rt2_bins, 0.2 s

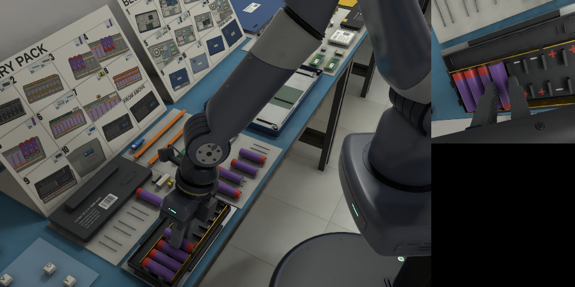R 520 134 34, 25 14 -96, -53 -81 -25, 17. Camera 464 591 687, -2 -74 -68, -100 4 -1

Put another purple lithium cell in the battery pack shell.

0 128 128 126 128 128 128 255
